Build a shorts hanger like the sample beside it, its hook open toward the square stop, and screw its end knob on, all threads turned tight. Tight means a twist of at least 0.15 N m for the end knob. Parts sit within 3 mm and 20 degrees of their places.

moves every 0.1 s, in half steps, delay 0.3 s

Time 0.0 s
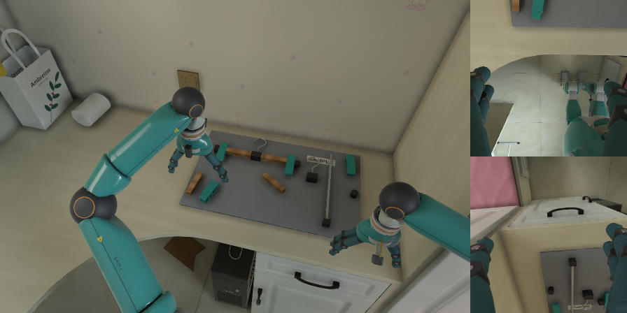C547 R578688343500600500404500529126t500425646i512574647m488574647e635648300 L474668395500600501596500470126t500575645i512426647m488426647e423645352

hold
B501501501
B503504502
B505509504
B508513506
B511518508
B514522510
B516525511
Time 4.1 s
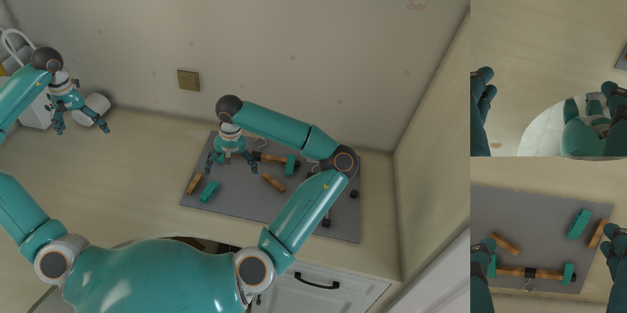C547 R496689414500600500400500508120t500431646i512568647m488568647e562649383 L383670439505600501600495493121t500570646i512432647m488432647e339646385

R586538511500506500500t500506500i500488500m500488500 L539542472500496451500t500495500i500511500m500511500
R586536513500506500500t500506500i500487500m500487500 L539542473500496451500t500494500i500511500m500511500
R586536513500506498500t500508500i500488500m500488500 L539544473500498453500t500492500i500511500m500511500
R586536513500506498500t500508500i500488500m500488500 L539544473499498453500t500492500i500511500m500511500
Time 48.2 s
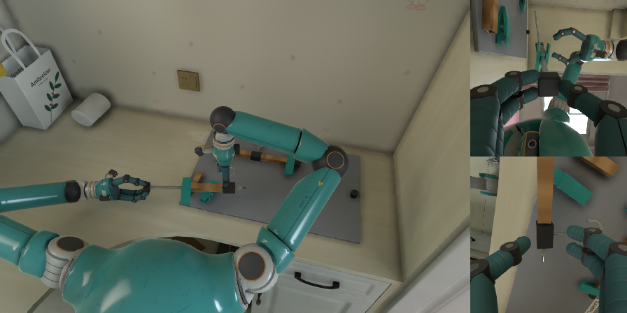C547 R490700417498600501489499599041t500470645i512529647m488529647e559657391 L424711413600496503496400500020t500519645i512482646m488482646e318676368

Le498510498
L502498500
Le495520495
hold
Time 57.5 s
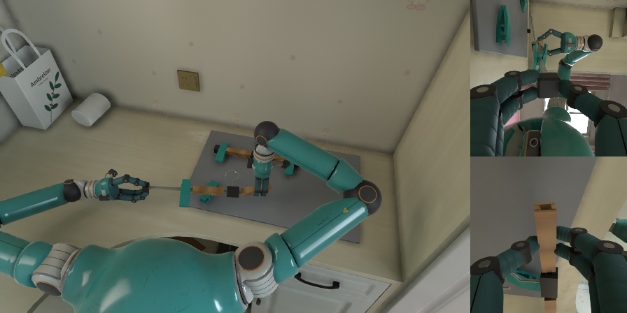C547 R516714414494600495505495400014t500483645i512514646m488513647e578671375 L423711414600496504496400500020t500519645i512481646m488481646e314692361

R440498498t500493506i500504505m500504505
R473498499i500504504m500503504 Lt500474487i500518494
Rt500496504i500501503m500502503
Rt500501502
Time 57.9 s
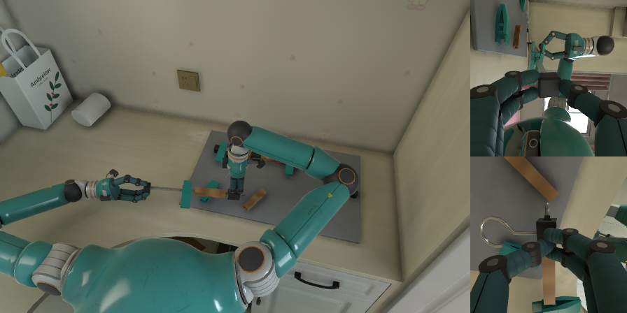C547 R496713414494600495505495400000t500497640i512503642m488501643e567671390 L424711413600496503496400500021t500520646i512482645m488482646e314693362

R500500500t500503501 L500500500500500500500
Rt500506498i500495498m500494498
Rt500515492i500487494m500487494
Rt500518489i500485492m500485492
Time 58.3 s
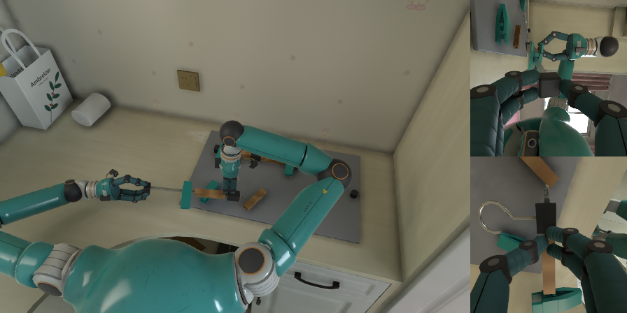C547 R493713414493600495505495400000t500492645i512505646m488504647e565671392 L424711413600496503496400500021t500520646i512482645m488482646e314693362

Rt500513493i500490495m500490495
Rt500507497i500495498m500495497
R502498500t500503498i500498499m500498498
R506494499t500495500i500506501m500506500
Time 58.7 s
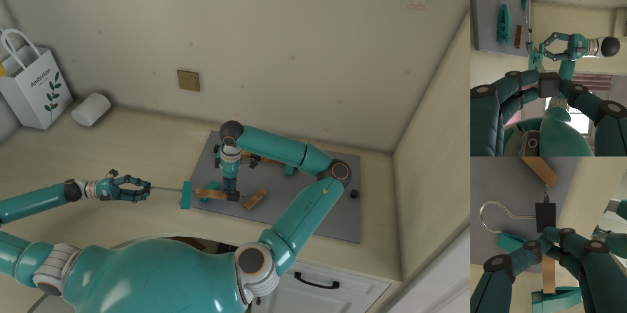C547 R493713414493600495505495400000t500496644i512501645m488501646e565671392 L424711413600497503497400500021t500520646i512482645m488482646e314692362

R514488499t500482501i500519501m500519501 L500498500
R527478501t500479501i500524501m500524501 L498496500499500496500
R535472501500498500500t500479501i500522501m500522501 L496492499501500494500
R539474502500494500500i500513500 L494488499500500492500
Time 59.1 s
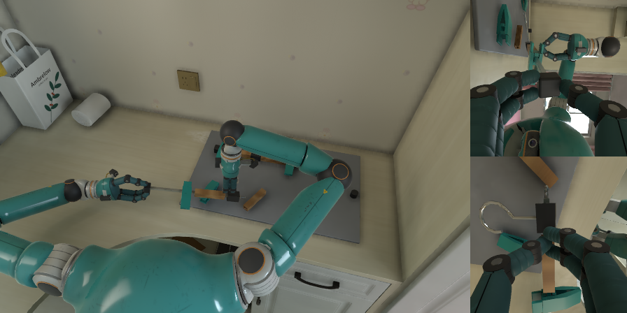C547 R493712414493600495505495400000t500495644i512503646m488503645e565671392 L424711413600497503497400500021t500520646i512482645m488482646e314692362

R537482503502490498500t500494500m500506500 L492486500500500492500
R533494503502484498500 L486484501500500490500
R533504501502478500500 L478484502500500490500
R531510502504474499500 L468488505500502490500
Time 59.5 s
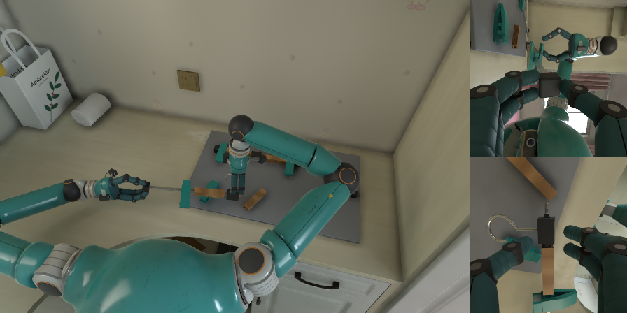C547 R500707414493600495507496400038t500472645i512527647m488527647e569669387 L423709413600495503495400500021t500520646i512482645m488482646e314692361

R529512502504474499500 L458488507500504492500
R523516503504474497500 L451490508500504492500e497486484
R519520502504474497500 L447490509500502492500e496492480
R510524500502474498500 L447490509500502492500t500473486i500517495m500517494e496502482
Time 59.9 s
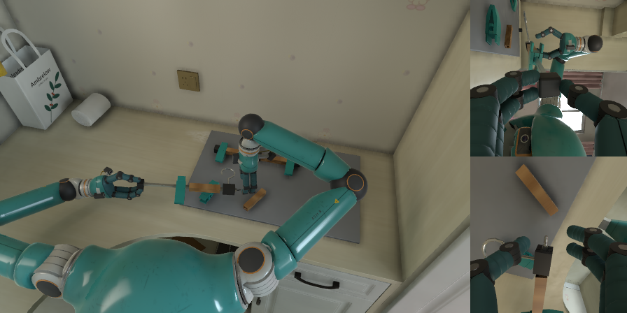C547 R507707414495600496522498402042t500470645i512529646m488529647e573670383 L419706414599490503490401500021t500520646i512482645m488482646e313691359

R504528499502474500500e505502493 L445488509500504492500
R502532500502472500500e507504493 L445488509500504492500
R500532500504472497500 L447488509500502492500
R500534500504474497500 L446490507500502492500
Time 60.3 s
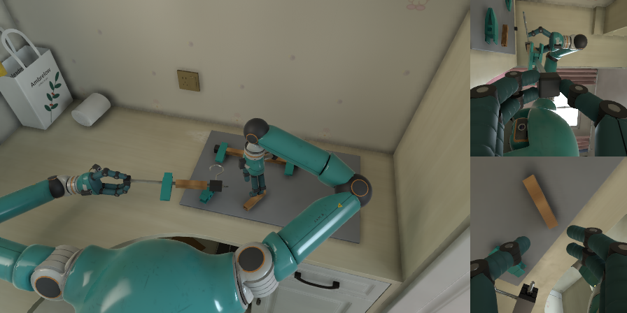C547 R511711415497600498540499409042t500470645i512529646m488529647e575673380 L408704416599486501486401500021t500520646i512482645m488482646e312689355

R498532500502476498500 L447490509500504492500
R500530498502476498500 L447488509500504492500
R500528500502476500500 L447488509500504492500e500498502
R500520500502484500500 L449490509500502492500e500496502
